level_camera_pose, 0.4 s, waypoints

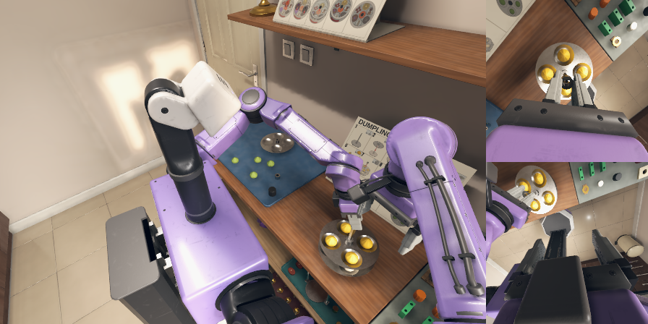R 239 465 303, 0 100 0, 43 0 -90, 94. L 268 656 448, 29 95 -11, -35 0 -94, 22. Base. Camera 863, -7 66 75, 99 10 0
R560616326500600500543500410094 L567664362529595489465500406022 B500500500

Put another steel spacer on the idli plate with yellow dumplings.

L567672362529595489465500406000
